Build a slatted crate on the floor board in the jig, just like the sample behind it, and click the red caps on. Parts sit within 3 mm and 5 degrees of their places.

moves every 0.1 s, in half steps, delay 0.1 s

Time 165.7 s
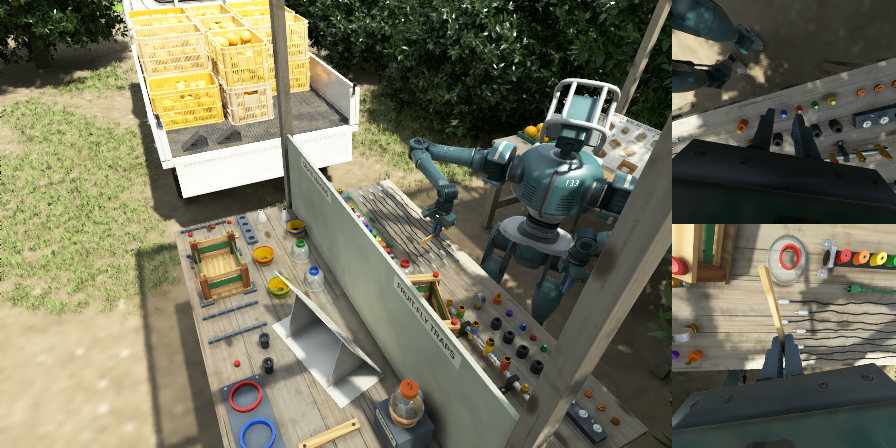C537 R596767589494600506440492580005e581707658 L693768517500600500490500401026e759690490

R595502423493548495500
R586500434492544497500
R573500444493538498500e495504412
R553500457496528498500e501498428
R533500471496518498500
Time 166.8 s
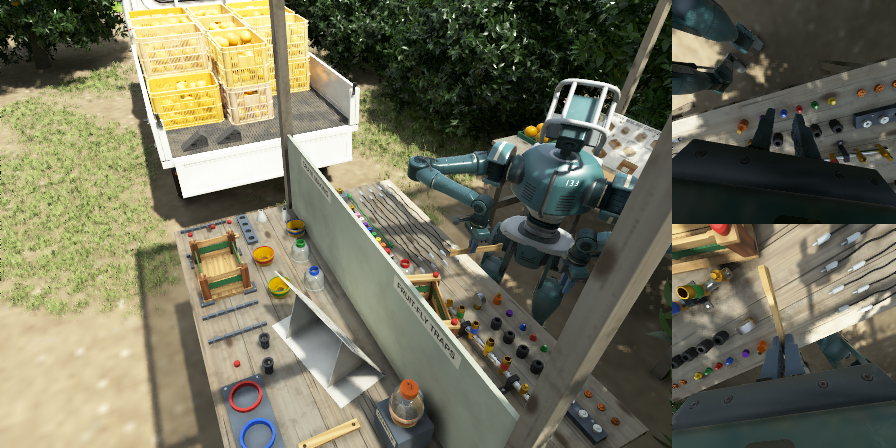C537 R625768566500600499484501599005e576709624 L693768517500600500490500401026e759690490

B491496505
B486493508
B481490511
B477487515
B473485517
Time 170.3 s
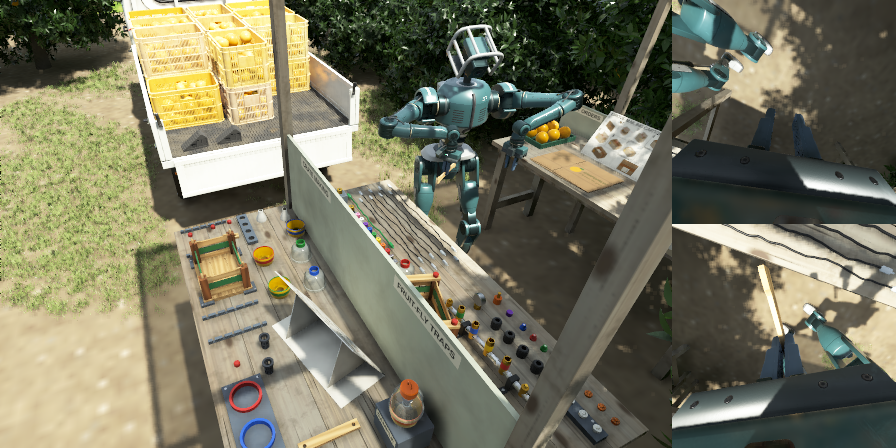C537 R630768714500600500418501557005e554709719 L713768728499600500564500423026e779690756

B463479523
B467482521
B471485518
B475487516
B479489513
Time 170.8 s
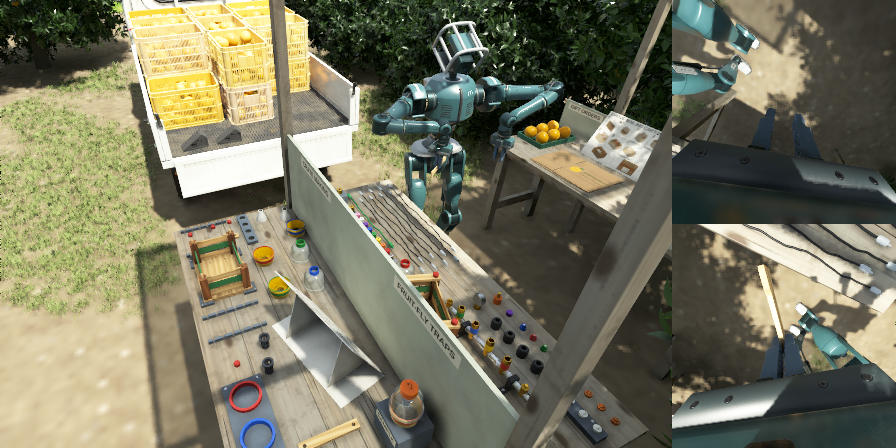C537 R623768728500600500414501550005e548709728 L705768749500600500570500429026e769690783

B484491510
B489494507
B494497504
hold
B497498502
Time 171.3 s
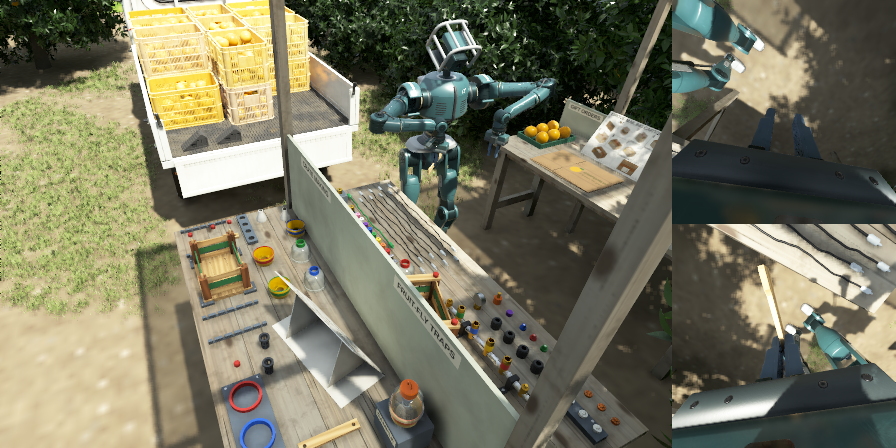C537 R620768734500600500412501547005e545709731 L701768758500600500573500431026e764690794

B492496505
B487493508
B482491511
B478488513
B473486516
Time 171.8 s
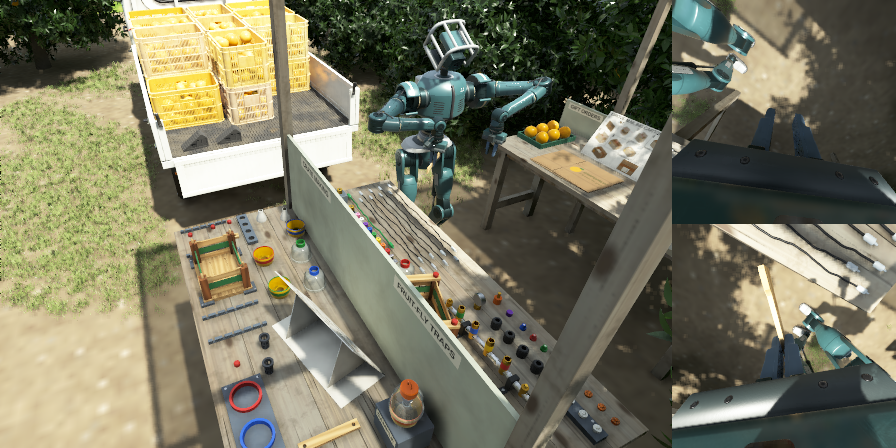C537 R619768737500600500411500546005e543709733 L700768762499600500574500433026e761690800

B469484519
B465481522
B462479524
B458477527
B454475529
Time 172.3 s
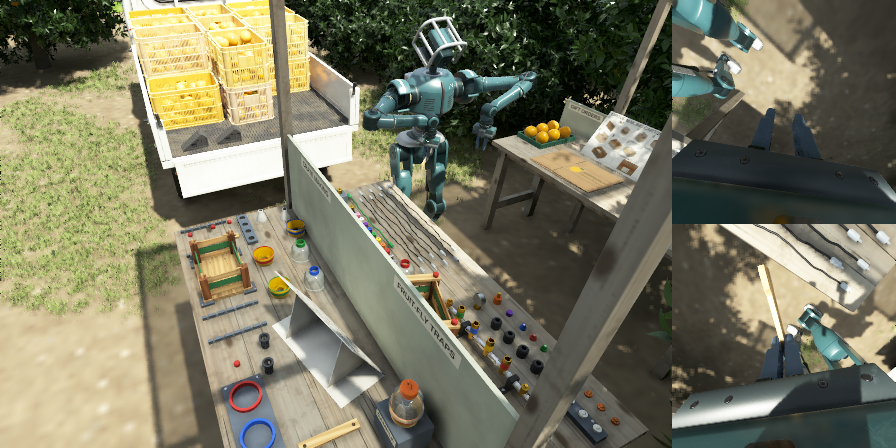C537 R612768750500600500408500539005e537709739 L690768781499600500579500438026e748690822

B451473531
B448471533
B445469534
B442468536
B440467538
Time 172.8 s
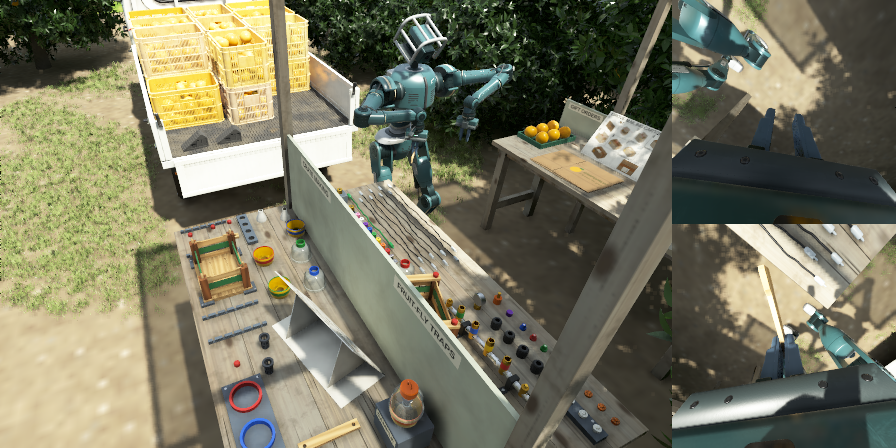C537 R598768767500600500404500528005e525709749 L673768807499600500585500448026e726690855

B438465539
B437464540
B435463541
B434463542
B433463542
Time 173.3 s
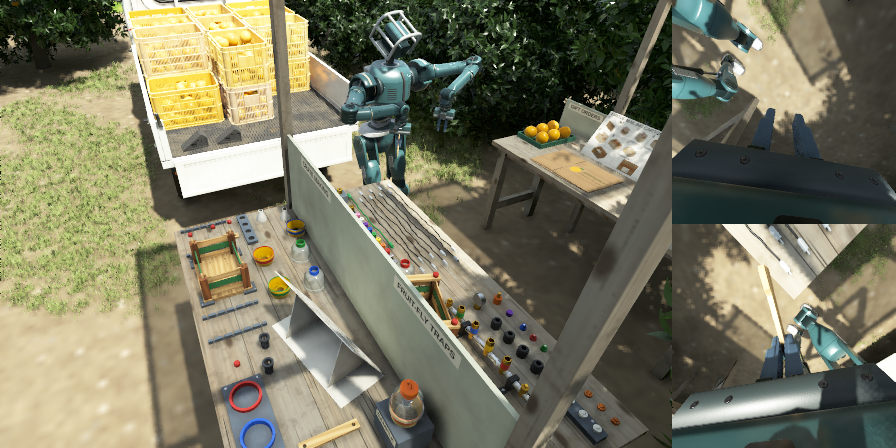C537 R579768788500600500401500514005e509709758 L647768838499600500592500461026e693690893

B433462543
B433462543
B433462543
B433463542
B434463541
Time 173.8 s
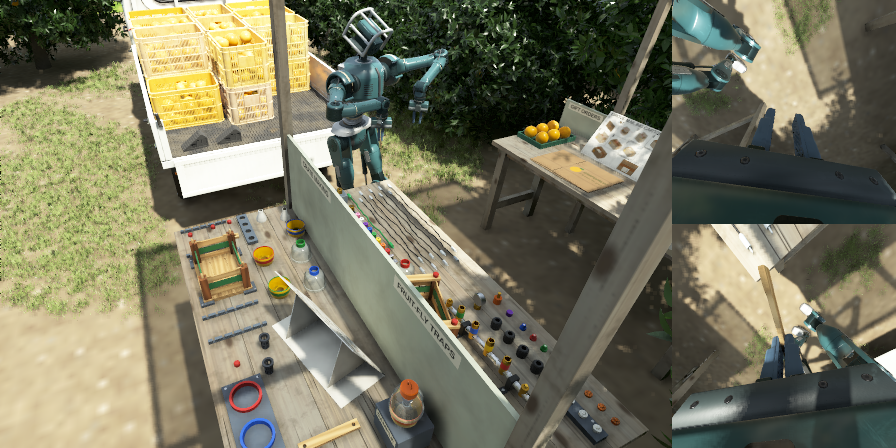C537 R558768804500600500400500500005e491709766 L618768864500600500597500474026e651690928

B435463541
B437464540
B438466539
B440467537
B443468536
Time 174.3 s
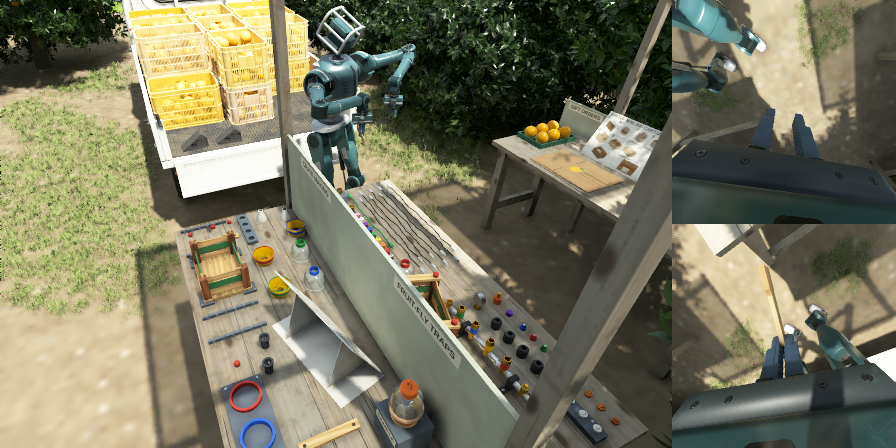C537 R530768820500600500401500483005e472709771 L580768888500600500600500490026e607690955

B446469535
B448471533
B451474531
B454476528
B459477526
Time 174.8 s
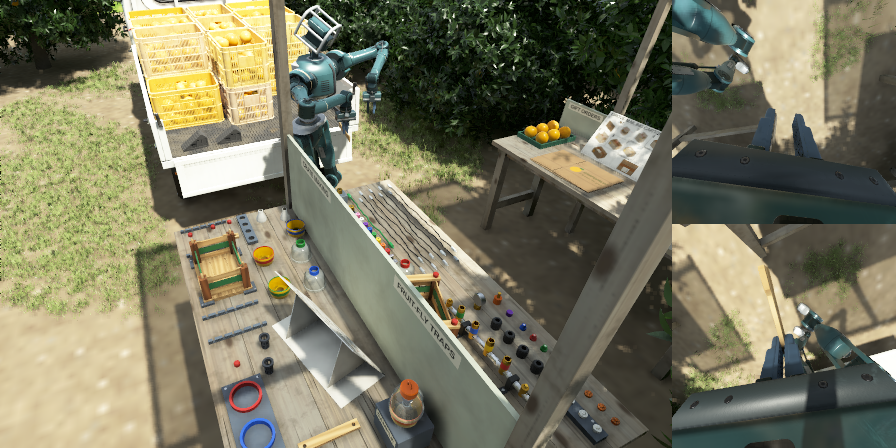C537 R508768829501600500404501471005e457709773 L548768902500600500600500503026e567690972

B462479524
B466482522
B470484519
B475486516
B479489513
